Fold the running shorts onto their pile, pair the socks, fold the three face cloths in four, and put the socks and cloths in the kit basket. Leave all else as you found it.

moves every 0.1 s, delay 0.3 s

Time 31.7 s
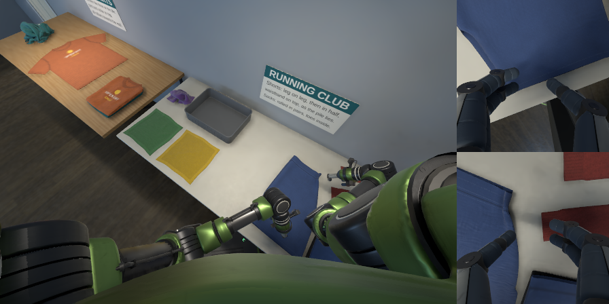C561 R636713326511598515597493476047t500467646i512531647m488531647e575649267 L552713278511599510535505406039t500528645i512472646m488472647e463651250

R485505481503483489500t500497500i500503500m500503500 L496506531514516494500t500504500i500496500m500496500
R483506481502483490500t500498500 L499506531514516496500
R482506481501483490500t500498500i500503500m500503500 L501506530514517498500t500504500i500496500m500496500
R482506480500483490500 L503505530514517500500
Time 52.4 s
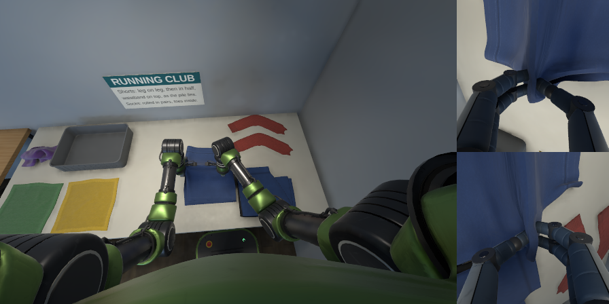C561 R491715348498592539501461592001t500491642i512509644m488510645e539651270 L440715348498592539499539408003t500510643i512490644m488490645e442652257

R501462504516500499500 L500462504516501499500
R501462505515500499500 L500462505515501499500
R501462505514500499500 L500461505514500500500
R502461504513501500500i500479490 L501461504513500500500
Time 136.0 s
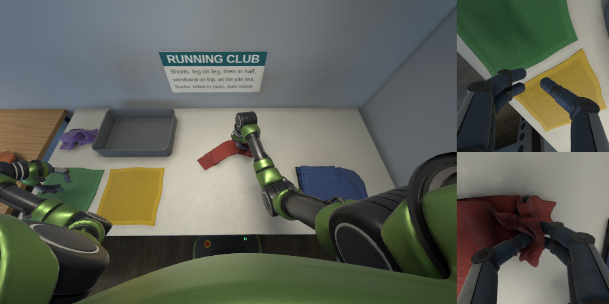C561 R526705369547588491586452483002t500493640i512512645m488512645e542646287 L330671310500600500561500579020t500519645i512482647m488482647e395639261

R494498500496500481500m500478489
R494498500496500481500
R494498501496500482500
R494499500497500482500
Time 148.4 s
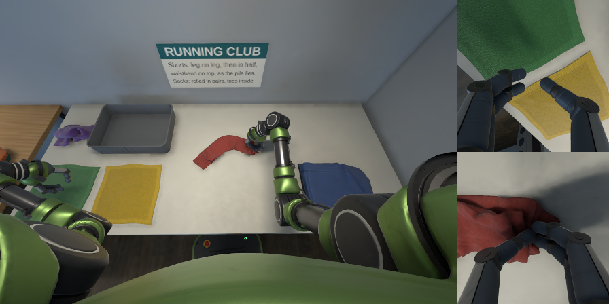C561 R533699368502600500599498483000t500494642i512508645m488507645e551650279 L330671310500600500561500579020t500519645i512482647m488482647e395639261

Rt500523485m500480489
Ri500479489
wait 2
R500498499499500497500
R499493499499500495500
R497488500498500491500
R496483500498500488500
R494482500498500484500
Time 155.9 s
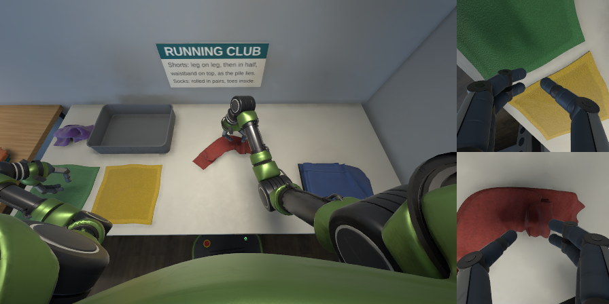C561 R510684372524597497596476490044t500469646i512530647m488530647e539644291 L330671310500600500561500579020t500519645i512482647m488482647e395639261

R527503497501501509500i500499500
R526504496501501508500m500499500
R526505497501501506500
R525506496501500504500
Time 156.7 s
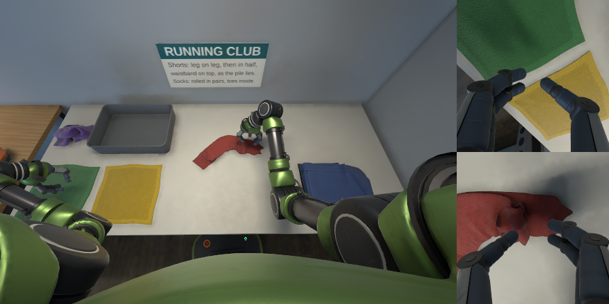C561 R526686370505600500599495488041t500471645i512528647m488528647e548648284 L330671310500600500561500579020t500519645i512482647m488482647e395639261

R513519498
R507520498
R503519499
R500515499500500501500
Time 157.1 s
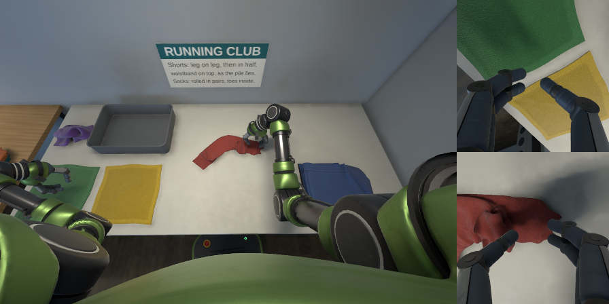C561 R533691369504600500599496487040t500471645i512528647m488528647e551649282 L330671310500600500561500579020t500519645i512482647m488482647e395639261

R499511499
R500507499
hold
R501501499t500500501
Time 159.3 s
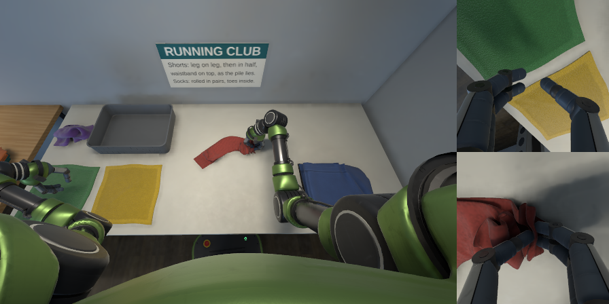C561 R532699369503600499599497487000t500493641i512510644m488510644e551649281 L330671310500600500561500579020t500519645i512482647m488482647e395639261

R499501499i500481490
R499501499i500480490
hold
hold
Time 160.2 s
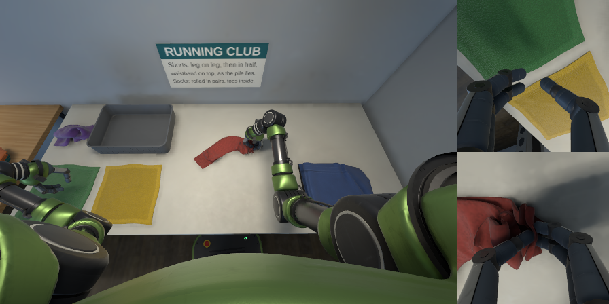C561 R531699369503600499599497487000t500493641i512509644m488509644e550649281 L330671310500600500561500579020t500519645i512482647m488482647e395639261

R497483500499500488500
R495481501498500485500
R494482500498500483500
R492484501498500482500
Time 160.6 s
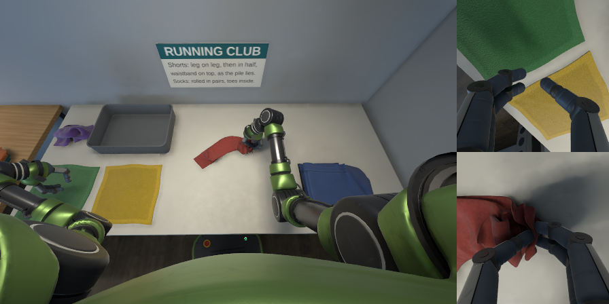C561 R530697369511599499599489488000t500493641i512509644m488509644e549649282 L330671310500600500561500579020t500519645i512482647m488482647e395639261

R490486500498500482500
R489489501498500484500
R490491500498500486500
R492494500499500488500
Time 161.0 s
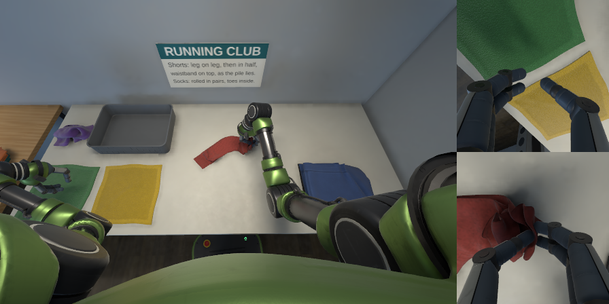C561 R528691370531595496594469488000t500494641i512509644m488509644e545647286 L330671310500600500561500579020t500519645i512482647m488482647e395639261

R494495500499500491500
hold
R500498500500500498500
R501499499
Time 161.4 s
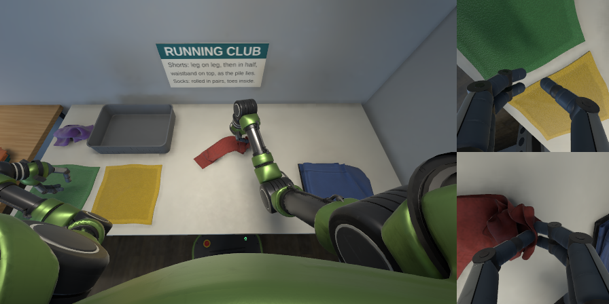C561 R525688370546589494588454489000t500494641i512509644m488509645e540645290 L330671310500600500561500579020t500519645i512482647m488482647e395639261

hold
hold
R497500500500499497500
R492500500499498493500
R485500501499497489500
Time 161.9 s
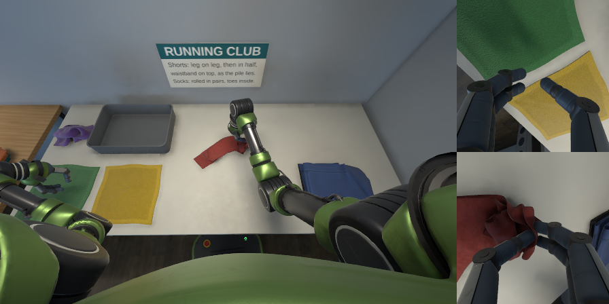C561 R524687370550586494586450489000t500494641i512509644m488509645e539644291 L330671310500600500561500579020t500519645i512482647m488482647e395639261

R482500502499497486500
R480501502499496484500
R479501502499496483500
R479502501499495483500
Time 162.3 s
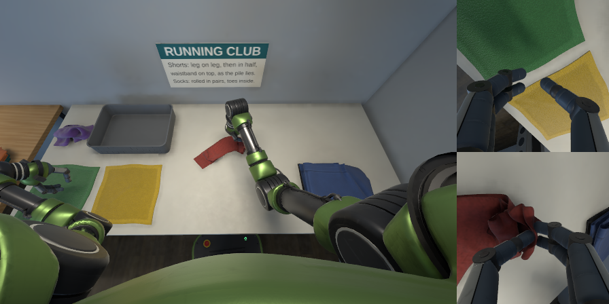C561 R522687370554584494583445491000t500494641i512509644m488509645e536643292 L330671310500600500561500579020t500519645i512482647m488482647e395639261

R480504501499495483500
R481508501500495484500
R483511501500495486500
R486512500500496488500
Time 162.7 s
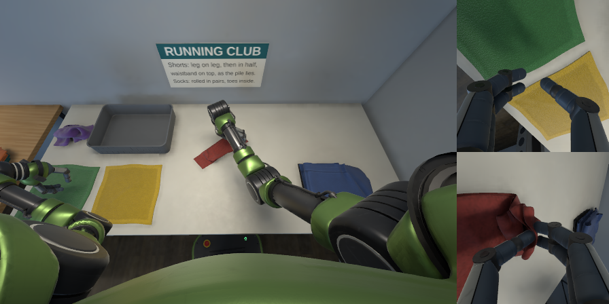C561 R515688372572569496569428496000t500494640i512509645m488509645e528639297 L330671310500600500561500579020t500519645i512482647m488482647e395639261

R489511500500496490500
R491509499501497492500m500479490
R494507499501498494500
R497504499
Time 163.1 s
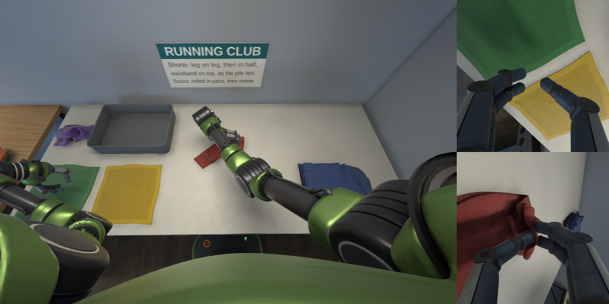C561 R509690372583556499556417500000t500494640i512509645m488510645e519632301 L330671310500600500561500579020t500519645i512482647m488482647e396639261

Ri500479490
Rt500521488
Rm500479489
Ri500479489
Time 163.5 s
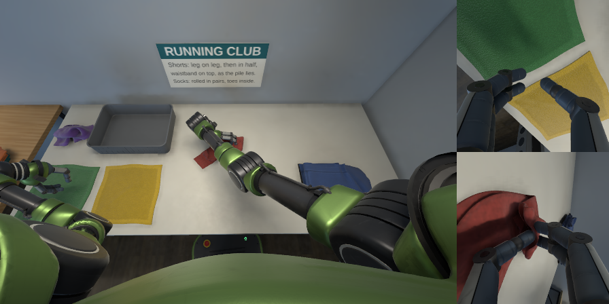C561 R506694373588547503547412501000t500494640i512509645m488509645e514628304 L331671310500600500561500579020t500519645i512482647m488482647e396639261

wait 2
R502500499t500514493i500486493m500486493
R503499499t500498501i500499499m500499499
R504499500t500489504i500507501m500507501
R504498500t500486505i500509502m500509502
R504497500t500485504i500511502m500511502
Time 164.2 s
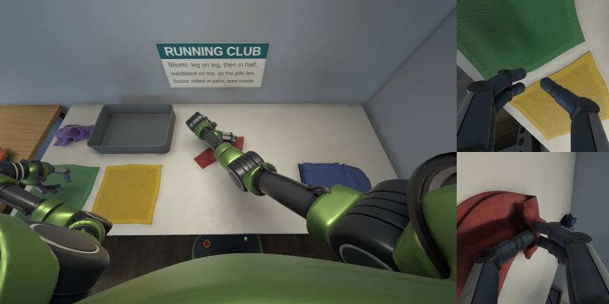C561 R506694373588547503547412501000t500494641i512509645m488509645e514628304 L331671310500600500561500579020t500519645i512482647m488482647e396639261

Rt500492502i500507501m500507501
R503496499t500494500i500505500m500505500
R502496499t500495500i500504500m500504500
R502496499t500494500i500504500m500504500
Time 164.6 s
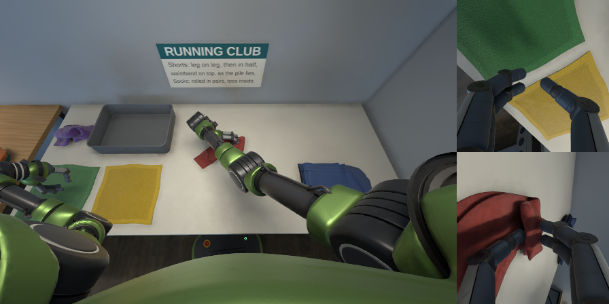C561 R507693373588547503547412501022t500480646i512518647m488518647e514628304 L331671310500600500561500579020t500519645i512482647m488482647e396639261

R500496500500500501500t500496500i500504500m500504500
R496496499500500504500t500497500i500505500m500505500
R491495499499500508500t500498500i500505500m500505500
R487495498499500514500t500497500
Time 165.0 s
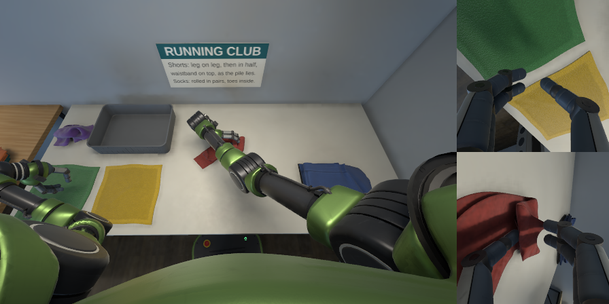C561 R507692373588547503547412501033t500473646i512523647m488523647e515629303 L331671310500600500561500579020t500519645i512482647m488482647e396639261

R486494498499500519500t500497500i500504500m500504500
R491493498500500521500
R497492499500500522500t500498500i500503500m500503500
R502491499499500522500
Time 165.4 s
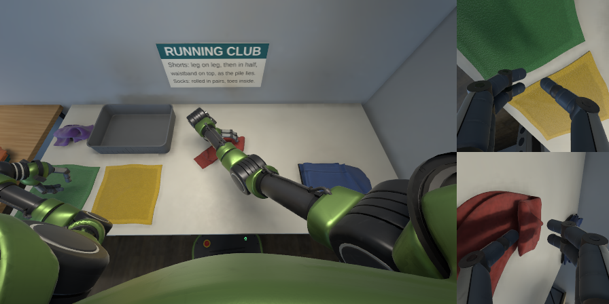C561 R503691373582557502557418502041t500470646i512528647m488528647e516630302 L331671310500600500561500579020t500519645i512482647m488482647e396639261

R504491499499500522500t500498500
R505490500499500522500
R505489500499500522500t500498500i500501500m500501500
R506488500499500522500
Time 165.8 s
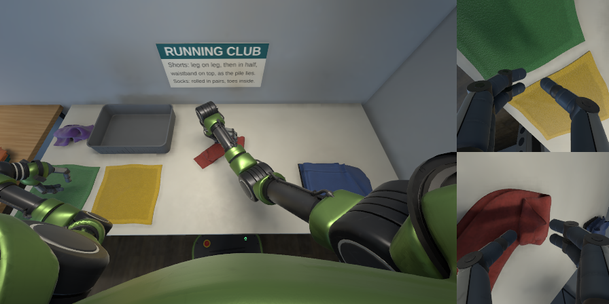C561 R501689373564577502577436502046t500468646i512531647m488531647e523636298 L331671310500600500561500579020t500519645i512482647m488482647e395639261

R507488499499500521500
R508489499499500519500
R508490499499500517500
R507491499500500514500
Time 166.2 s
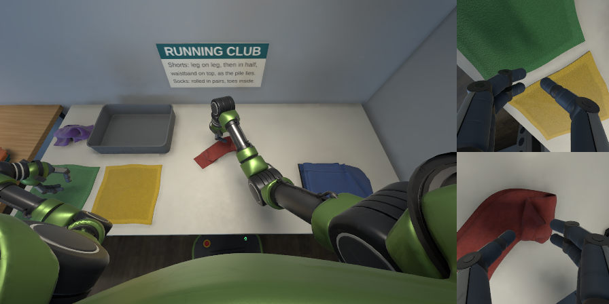C561 R502686373540591501591460503049t500466646i512532647m488532647e531640295 L330671310500600500561500579020t500519645i512482647m488482647e395639261

R506493499500500511500
hold
hold
hold
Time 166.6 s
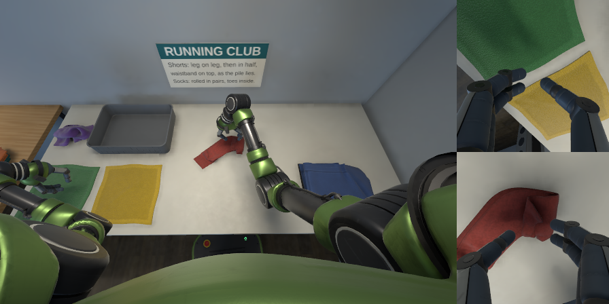C561 R504682373521598501598479503049t500466646i512532647m488532647e537643293 L330671310500600500561500579020t500519645i512482647m488482647e395639261

R501500499500500501500
R506500499500501503500
R511502499500503507500t500501500
R518503499500504511500
R522505498500505515500i500499500m500499500
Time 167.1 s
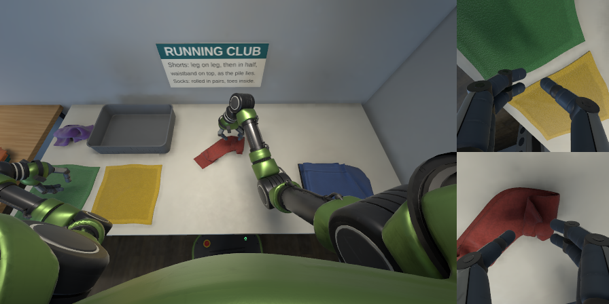C561 R504682373517598501598483503049t500466646i512532647m488532647e538643293 L330671310500600500561500579020t500519645i512482647m488482647e395639261

R524507498500506516500
R523510498500506517500t500501500
R520513499500505515500
R517516499500504513500
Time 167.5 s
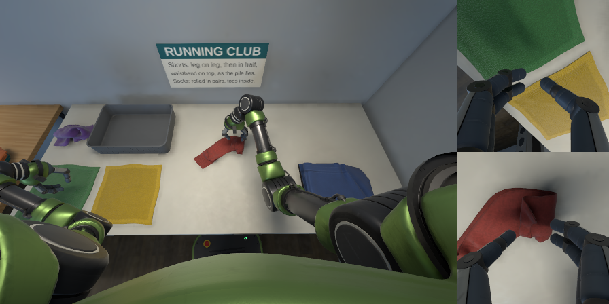C561 R509683373506600500600494499048t500467646i512532647m488532647e543645290 L330671310500600500561500579020t500519645i512482647m488482647e395639261

R511519499500503508500
R506521498
R501520499501501502500
R498518499
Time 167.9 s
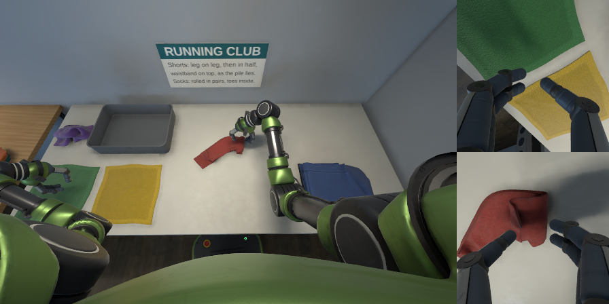C561 R515687372487599501599513493047t500468646i512531647m488531647e548647286 L330671310500600500561500579020t500519645i512482647m488482647e395639261

R497514500
R497510499
R499506499
hold
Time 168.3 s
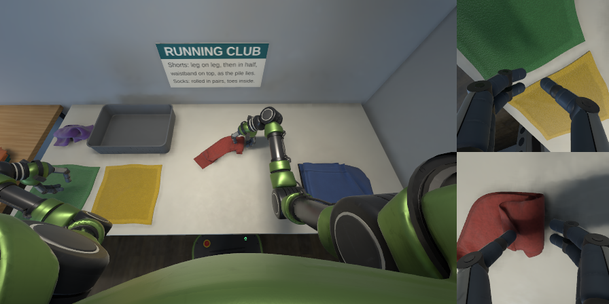C561 R516695372482598501598518491047t500468646i512531647m488531647e549648284 L330671310500600500561500579020t500519645i512482647m488482647e395639261

hold
hold
Rt500503499i500497499m500498499
Rt500508498i500494499m500494499
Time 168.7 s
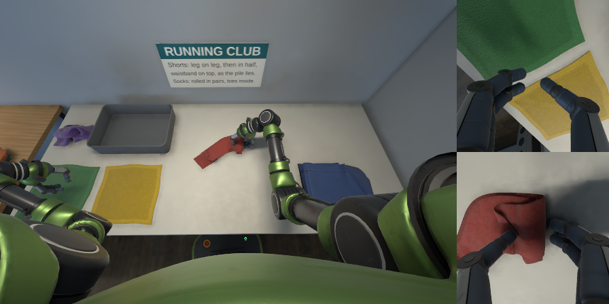C561 R515698372482598502598518491046t500468646i512531647m488531647e549648284 L330671310500600500561500579020t500519645i512482647m488482647e395639261

Rt500515496i500488497m500488497
Rt500524492i500482495m500481495
Rt500517495i500486497m500486497
Rt500507499i500493499m500493499
Rt500500501i500499501m500499501
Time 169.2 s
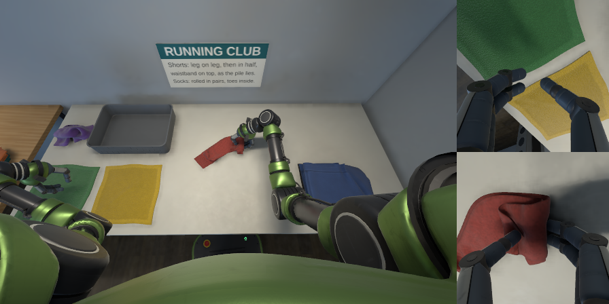C561 R515698372482598501598518491028t500478643i512523645m488523645e549648284 L330671310500600500561500579020t500519645i512482647m488482647e395639261

R502500499t500495503i500503502m500504502
Rt500490503i500507502m500508502
Rt500488503i500508502m500508502
Rt500489503m500506502
Rt500492502m500503501
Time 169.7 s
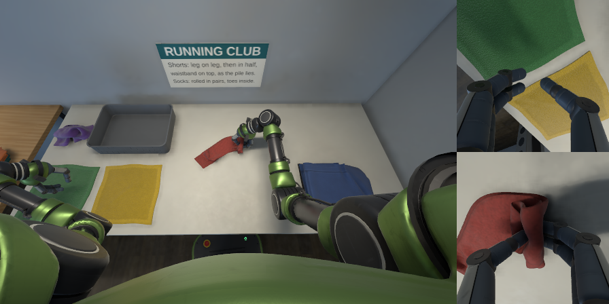C561 R515698372483598501598518491013t500486642i512517645m488516644e549648284 L330671310500600500561500579020t500519645i512482647m488482647e395639261

Rt500502500i500498500m500498500
R501500500t500510497i500493498m500493498
Rt500517495i500488497m500489497
Rt500516495i500488497m500489497
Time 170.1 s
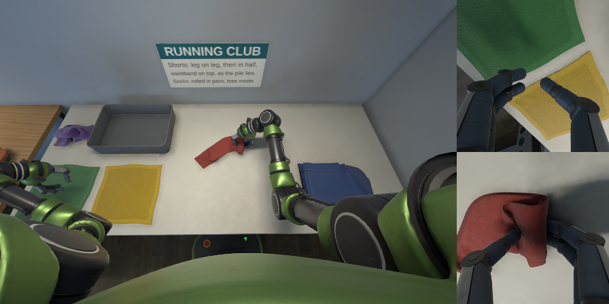C561 R515698372482598501598518491034t500473646i512524646m488524647e549648283 L330671310500600500561500579020t500519645i512482647m488482647e395639261

Rt500508498i500494499m500494499
Rt500503500
Rt500500501i500499501m500499501
R501500499
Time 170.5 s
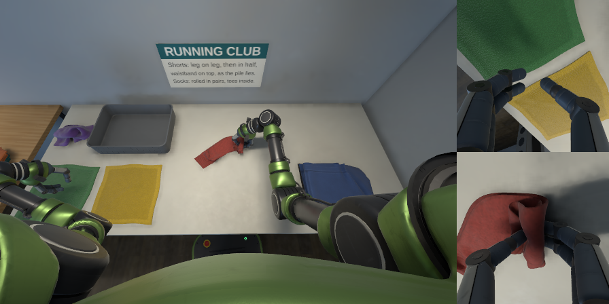C561 R515698372482598501598518491015t500484643i512516645m488517645e549648284 L330671310500600500561500579020t500519645i512482647m488482647e395639261

R502500499
Rt500505499i500495499m500496499
Rt500508498i500493498m500493498
R501500499t500510496i500491497m500492497
Rt500518491i500485494m500486494
R502501499t500521489i500483493m500484493
Rt500525486i500479491m500480491
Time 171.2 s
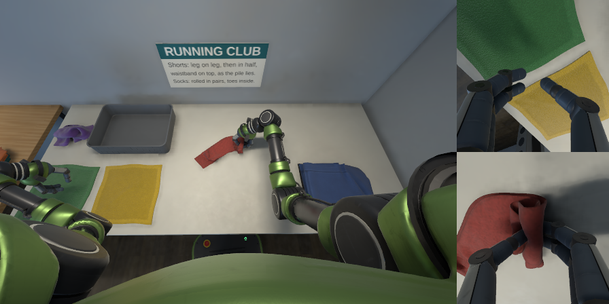C561 R516698372482598501598518491009t500487644i512513645m488513645e549648284 L330671310500600500561500579020t500519645i512482647m488482647e395639261

Rt500526485i500479490m500480491
hold
hold
R502500499
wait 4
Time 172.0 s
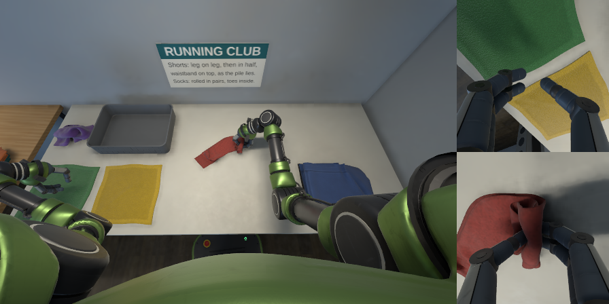C561 R516698372483598501598518491006t500488643i512511645m488511644e549648284 L330671310500600500561500579020t500519645i512482647m488482647e395639261

R500498499499500497500
R499495499499500493500
R498491500499500489500
R497489500499500486500
R496488500499500484500i500479490m500480490
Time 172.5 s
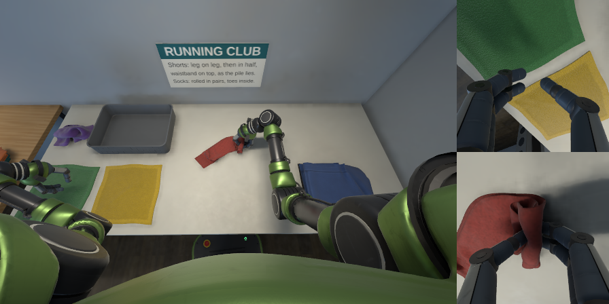C561 R516698372485599501598515491006t500488643i512511645m488511644e549648284 L330671310500600500561500579020t500519645i512482647m488482647e395639261

R496489500499500483500
R495490500499499483500
R495491500499499483500
R494491500499499483500
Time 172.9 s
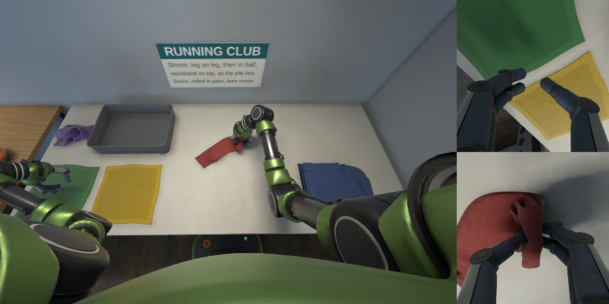C561 R515695372502600499600498491006t500488643i512511645m488511645e547647286 L330671310500600500561500579020t500519645i512482647m488482647e395639261

R494492499499498483500
R494492500499497484500
R494493500499497484500
R494494500500497485500
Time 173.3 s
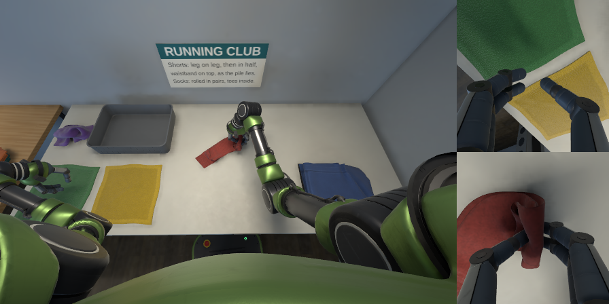C561 R514692372523597498597477492006t500489642i512512645m488511645e542645289 L330671310500600500561500579020t500519645i512482647m488482647e395639261

R494495499500497487500
R495497499500498490500
R497497499499498492500
hold
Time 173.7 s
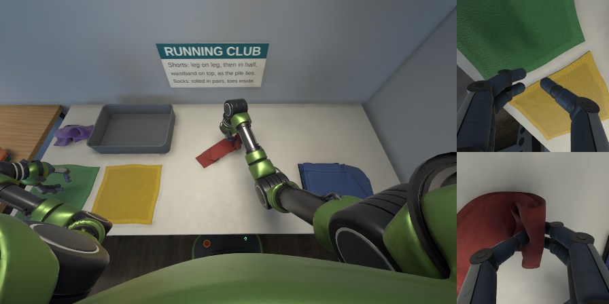C561 R512689373542591498591458496005t500489642i512512646m488512645e536643293 L330671310500600500561500579020t500519645i512482647m488482647e395639261

hold
hold
hold
R498500500501499497500
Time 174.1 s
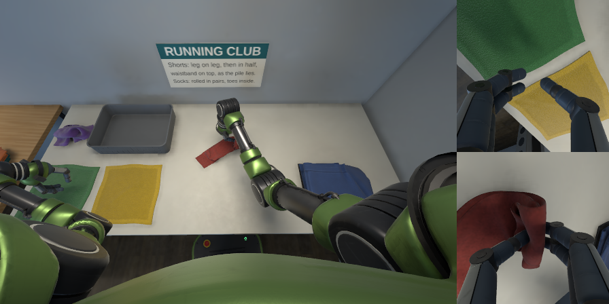C561 R511689373550587498587450499005t500490642i512512646m488512645e533641294 L330671310500600500561500579020t500519645i512482647m488482647e395639261

R496500500501498493500
R493501500500496489500
R492501500500495486500 L501499499
R491502499501494484500
R491502499501494483500
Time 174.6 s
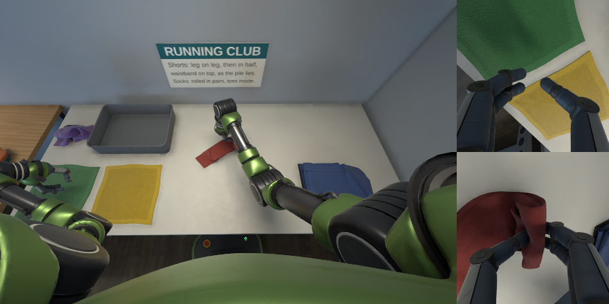C561 R510689373553585499585447499005t500490642i512512646m488512645e532641295 L330671310500600500561500579020t500519645i512482647m488482647e395639261

R491503499501494483500
R490503499502494484500
R491504498502494484500
R491505498502494484500m500478489
